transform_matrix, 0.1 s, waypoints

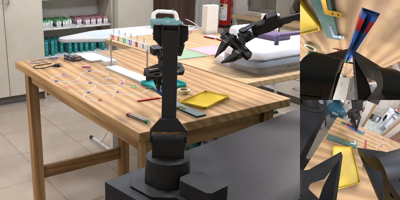R 373 -120 176, 19 83 -53, 85 14 51, 33. L 453 129 82, 49 -23 -84, 33 94 -7, 12. Camera -806 1333 580, 70 -64 -30, -67 -74 1
right matrix: -0.498 0.847 0.186 0.373 0.541 0.136 0.830 -0.120 0.678 0.513 -0.526 0.176; gripper: 0.033
left matrix: -0.808 0.335 0.485 0.453 0.250 0.940 -0.233 0.129 -0.534 -0.067 -0.843 0.082; gripper: 0.012

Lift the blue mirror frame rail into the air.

right matrix: -0.717 0.689 0.109 0.398 0.417 0.297 0.859 -0.092 0.559 0.661 -0.500 0.181
left matrix: -0.720 0.530 0.447 0.439 0.382 0.841 -0.383 0.116 -0.579 -0.106 -0.808 0.100; gripper: 0.008
